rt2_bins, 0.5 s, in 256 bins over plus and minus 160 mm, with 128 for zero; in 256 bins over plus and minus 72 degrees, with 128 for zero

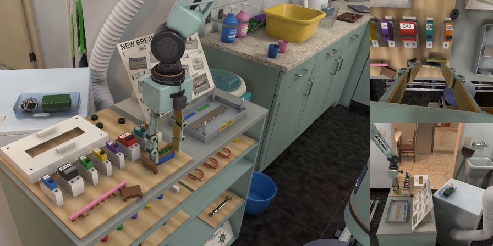R 622 455 888, 0 0 -100, -11 -99 0, 77. Base. Camera 84 1038 1511, 52 -65 -55, -75 -65 6

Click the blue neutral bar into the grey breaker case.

0 128 128 124 128 128 128 176 128 128 128
